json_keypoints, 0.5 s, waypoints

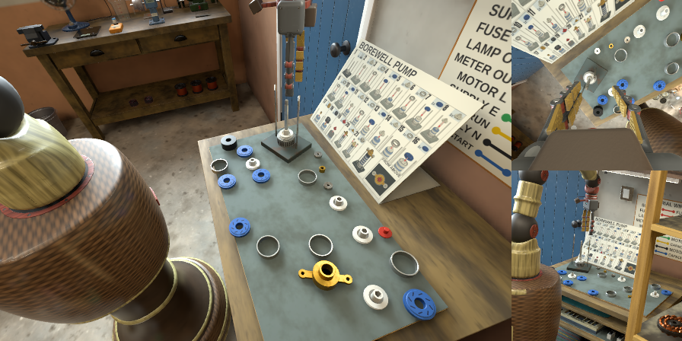R 621 -119 258, 1 0 -100, -77 -64 -1, 66. Base. Camera 218 -561 555, 36 59 -72, 81 -58 -8
{"arm": {"points": [619.9, -118.6, 377.8, 654.3, -91.1, 258.2, 588.2, -146.6, 257.5]}, "base": [0.0, 0.0, 0.000]}

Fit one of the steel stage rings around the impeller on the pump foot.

{"arm": {"points": [588.1, -222.0, 332.2, 622.0, -194.5, 212.4, 555.9, -249.9, 212.0]}}
